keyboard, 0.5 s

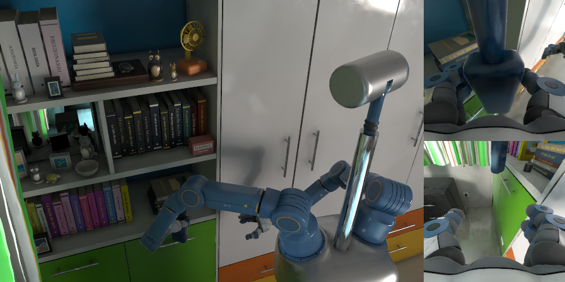R 162 1293 1313, -95 26 -18, -18 0 98, 91, tips 0 -58 116, 15 56 117, -15 56 117. L -150 1179 1261, 37 26 89, 92 0 -39, 66, tips 0 46 116, 15 -44 117, -16 -44 117. Camera 1315, 0 53 85, 100 0 0

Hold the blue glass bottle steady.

L> d84 f20 w13 e20 x15
